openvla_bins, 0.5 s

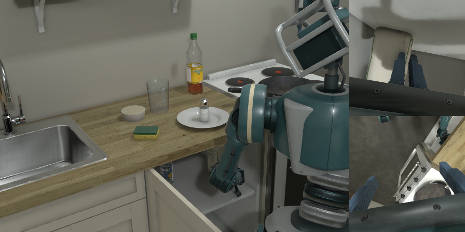R 489 -284 1437, 4 92 40, -97 -6 25, 110. L 218 277 1983, -22 10 97, -96 15 -23, 8. Camera 1108, -5 -92 -40

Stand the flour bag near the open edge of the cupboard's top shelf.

128 128 128 128 128 128 255 139 92 117 161 120 136 175
